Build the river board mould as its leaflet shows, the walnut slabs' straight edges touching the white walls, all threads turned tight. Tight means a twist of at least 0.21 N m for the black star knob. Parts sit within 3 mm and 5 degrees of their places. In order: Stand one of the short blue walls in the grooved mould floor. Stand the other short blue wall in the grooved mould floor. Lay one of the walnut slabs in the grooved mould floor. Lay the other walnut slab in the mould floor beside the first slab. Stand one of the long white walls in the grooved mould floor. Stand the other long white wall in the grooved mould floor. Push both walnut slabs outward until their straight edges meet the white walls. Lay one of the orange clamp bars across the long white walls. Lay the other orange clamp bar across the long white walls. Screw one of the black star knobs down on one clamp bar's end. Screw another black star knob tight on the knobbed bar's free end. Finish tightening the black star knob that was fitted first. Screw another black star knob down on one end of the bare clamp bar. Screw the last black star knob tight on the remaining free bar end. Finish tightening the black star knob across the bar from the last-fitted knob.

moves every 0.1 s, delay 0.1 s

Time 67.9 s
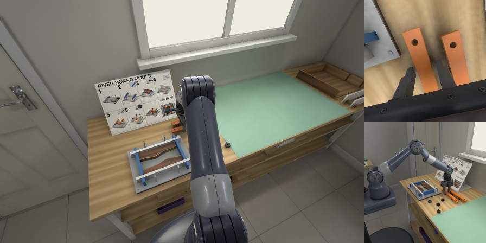C546 R501684416500600500465500594041e510573350

hold
R501499499500500500460
hold
hold
hold
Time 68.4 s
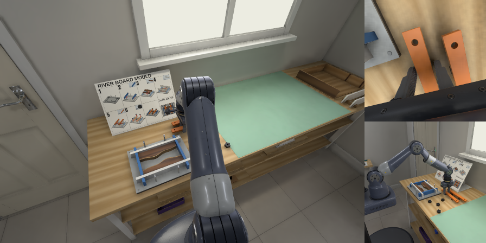C546 R501684416500600500465500594026e510573350

hold
hold
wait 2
R500486500
R500472499
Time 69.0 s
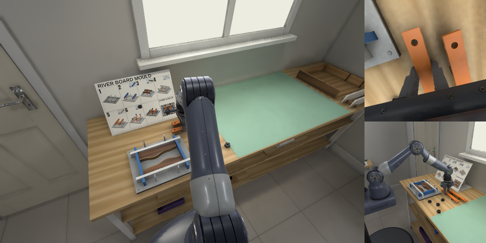C546 R501680416500600500465500594026e510572349

R498458495500497500500
R495452488500493500500
R488460475500484499500
R481474463500476499500
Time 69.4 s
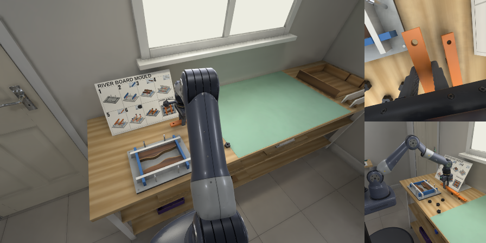C546 R498665410500600500453500588026e510559341

R478486458500472500500
R478493456499471500500
R478498455499472500500
R478499456500472500500
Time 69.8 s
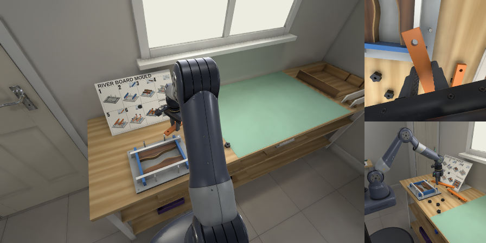C546 R489661392500600500421500561026e505549329

R479499457500472500500
R479499456499471500500
R478499456499471500500
R479499457500472500500
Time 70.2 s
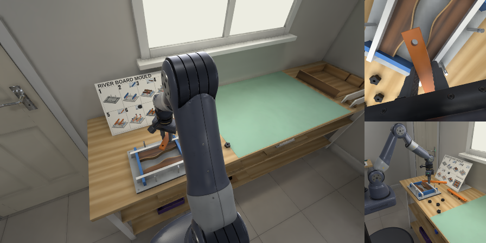C546 R479661374501600500402501522026e501542319

R479500457500472500500
R479501457500472500500
R479503458499473500500
R481507461499475500500
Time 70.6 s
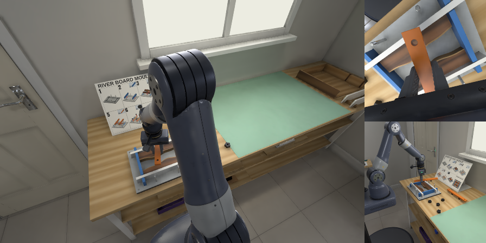C546 R469662355501600500402501480026e498538309

R486512472500481501500
R492515484500489501500
R497511493
hold
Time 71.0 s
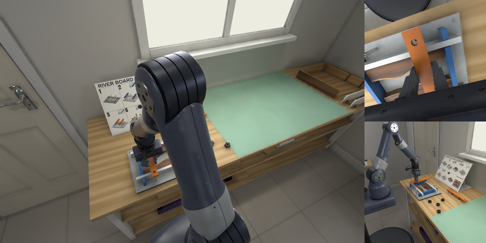C546 R465667347501600500408501461026e494539308

R501499500500500500500
hold
hold
R501501500
R501503500
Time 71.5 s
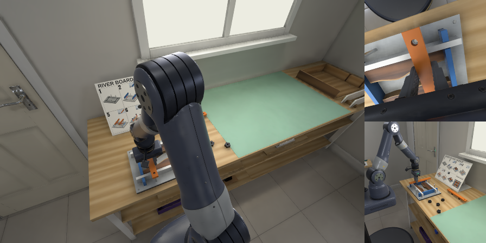C546 R465668347501600500408501461026e493539309

R501505500
R500506500
R501509500
R501511500
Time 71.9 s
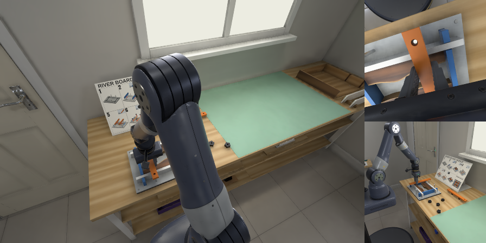C546 R465671347501600500408501461026e492541311

R501512500
R500512500
R500508500
hold
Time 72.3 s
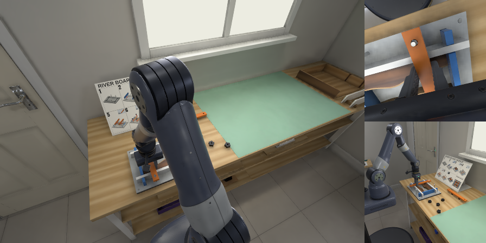C546 R465675347501600500408501461026e490543314

hold
R501502499500500501510
R501502499500500501509
R501500500
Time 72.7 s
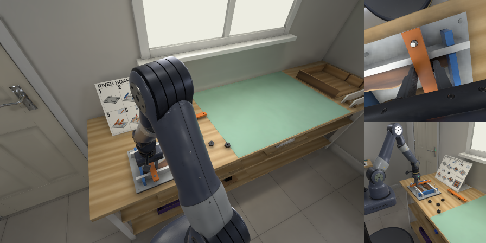C546 R465676347500600499408500461035e490544314

R501499500501500500500
R501492500
R501480500
R504470509500505500505
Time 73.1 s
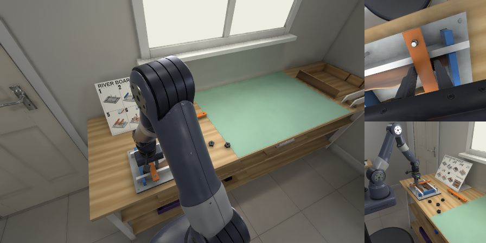C546 R465672347500600500408500461035e492541311

R510467524500513500500
R517472538500520500500
R521483546500524500500
R522492551500526500500
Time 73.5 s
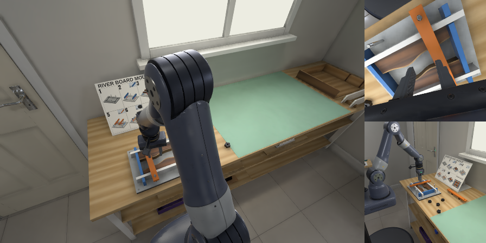C546 R472660364500600500400500492040e499539312

R522498552500527500500
R523500552500528500500
R522500551500527500500
R523499552500527500500
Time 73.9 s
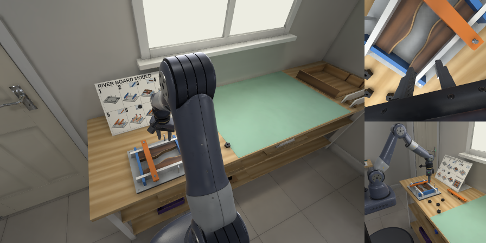C546 R481660384500600500404500528040e502546325

R522500550500527500500
R522500550501527499500
R522500551501527499500
R522501552501527500500
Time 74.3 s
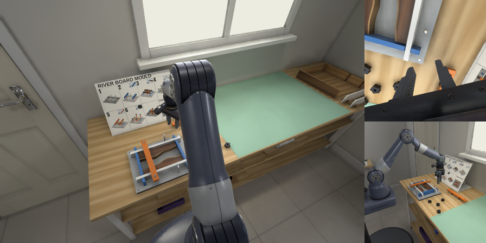C546 R492660409500600499427501568040e506556337

R522504551500526500500
R521512548500525500500
R518524542501522500500
R513531530501516500500
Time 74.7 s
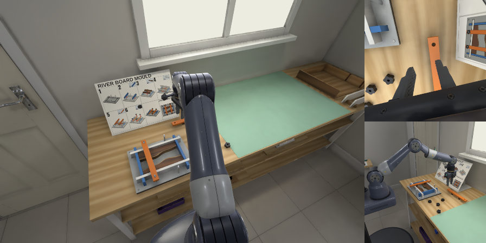C546 R500666427500600499453501588040e510574351

R506530513501507500500
R502522503
R500510500501500500500
R500502499
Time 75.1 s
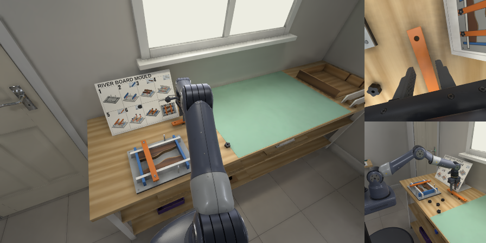C546 R501676431500600499459500591040e510582355

hold
hold
R500508499
R500517499
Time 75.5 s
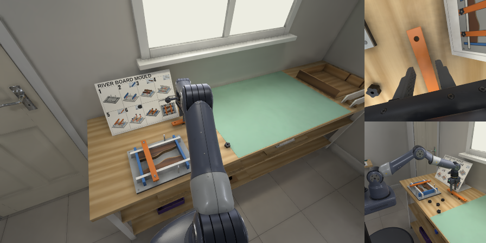C546 R501678431500600500459500591040e510582355

R500519499
R500515499
R500508499
R500502499
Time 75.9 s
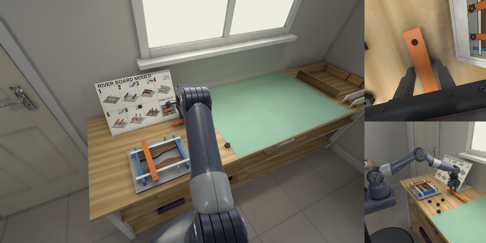C546 R501684431500600500459500591040e510586357

hold
R500499499500500500460
hold
hold
hold
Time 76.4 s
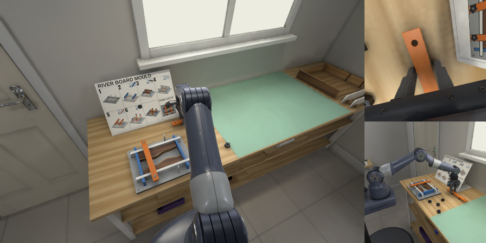C546 R501684431500600500459500591026e510586357

hold
hold
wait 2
R501488499
R501476498
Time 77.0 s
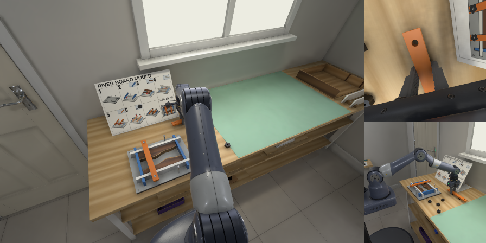C546 R501681431500600500459500591026e510585356

R500463493501496500500
R498459484500491500500
R496465472500483500500
R495478461500477500500
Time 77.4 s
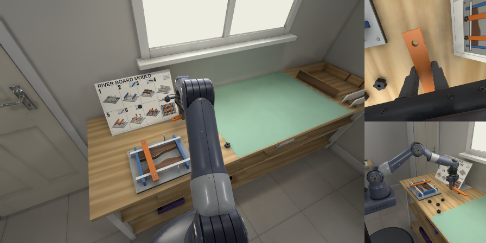C546 R500667424500600500446500584026e510571349

R494489456500475499500
R494493455500474499500
R494497455500473500500
R494499455499473500500
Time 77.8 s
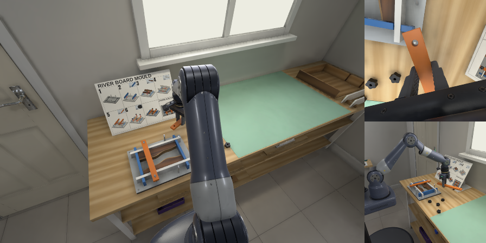C546 R497664403500600501415500552026e509556337

R494499455499474500500
R495498456500474500500
R495499455500474500500
R494499455500474500500
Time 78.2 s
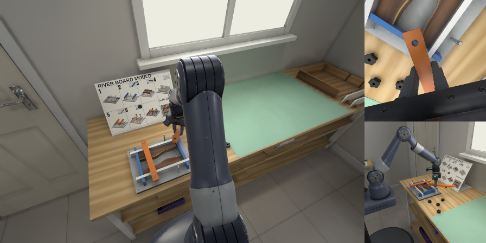C546 R494664384500600501401500515026e508547327

R494499457500474500500
R495500456500474500500
R495501457499475500500
R495502459499476500500
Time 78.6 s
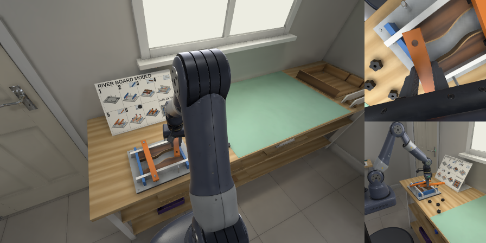C546 R491665365500600500403500477026e507540317

R496505468500481500500
R498507478500487500500
R499505488
R500501496500498500500
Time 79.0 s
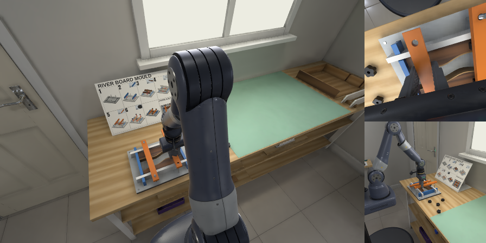C546 R490667357500600500408500461026e506538313

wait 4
R501500500
hold
hold
hold
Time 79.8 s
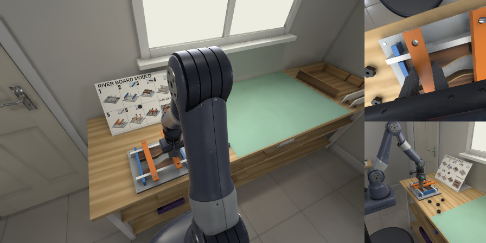C546 R490667357500600500408500461026e506538313

R500502500
R501504500500501500500
R501505500
R500506500
R500509500
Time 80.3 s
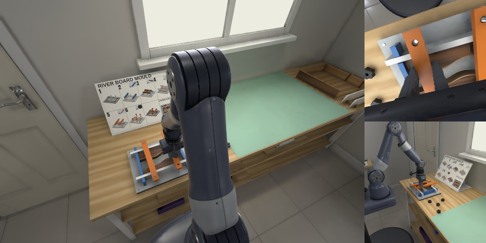C546 R490670358500600500408500461026e505539315

R501511499
R501513500
R501512500
R501509499
